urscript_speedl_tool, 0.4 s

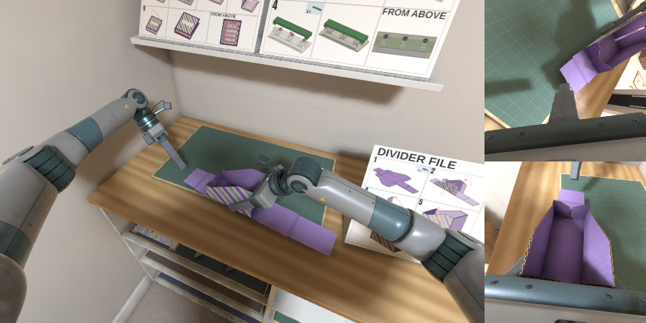R -3 586 457, -58 74 34, 51 0 86, 88. L -215 573 584, 52 79 -31, 42 -56 -72, 0. Base. Head 10 43. Camera 649, 0 69 73, 100 0 0

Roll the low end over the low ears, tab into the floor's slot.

speedl(in_tool([-0.001, 0.000, -0.001, -0.01, 0.00, 0.01]), a=5) # right
rq_move(88) # right
speedl(in_tool([-0.013, -0.036, 0.053, -0.19, 0.04, -0.62]), a=5) # left
rq_move(254) # left
set_base([0.000, 0.000, 0.000])
set_head([0.00, 0.00])
